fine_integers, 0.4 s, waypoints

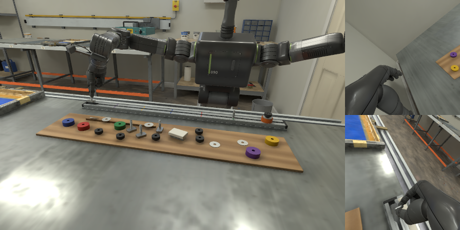R 464 -548 53, 24 -4 -97, -74 -66 -15, 0, tips 16 37 124, 16 55 126, 7 45 63, -10 43 56, -22 42 51. L 504 382 333, 0 0 -100, -100 0 0, 96, tips 15 12 123, 21 -106 124, 4 -106 125, -13 -107 122, -28 -104 102. Base. Camera 1186 -51 337, -89 -17 -42, -20 98 2
46414,-54803,5345,-27816,12728,-3657,0,1564,3707,12444,1618,5455,12577,665,4500,6304,-981,4281,5557,-2196,4211,5059,50378,38156,33312,22202,-22186,32,9600,1506,1202,12308,2109,-10565,12424,400,-10619,12530,-1254,-10691,12154,-2814,-10436,10222,0,0,0

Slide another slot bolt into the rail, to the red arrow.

46447,-54990,4638,-27943,11807,-3555,0,1705,4706,12146,1797,4558,12246,665,4495,6285,-990,4301,5528,-2136,4129,5131,50389,38133,33316,22199,-22184,39,9600,1506,1202,12308,2109,-10565,12424,400,-10619,12530,-1254,-10691,12154,-2814,-10436,10223,-7,11,2
